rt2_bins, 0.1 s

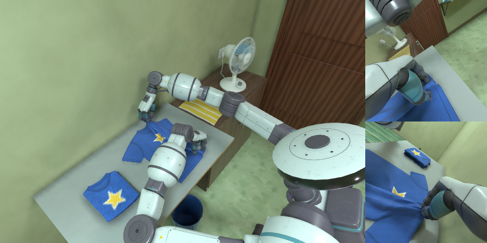R 963 -172 83, -1 1 -100, 10 100 1, 0, tips 21 48 153, 30 63 155, 5 60 153. L 619 -176 21, 0 0 -100, 10 99 0, 26, tips 22 -33 153, 30 -80 155, 6 -79 154. Camera 267 518 970, 40 -61 -69, -84 -54 0

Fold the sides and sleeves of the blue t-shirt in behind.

0 128 128 128 128 128 128 255 128 128 128 128 128 128 128 128 128 128 129 128 128 128 128 216 128 127 128 128 129 128 128 129 128
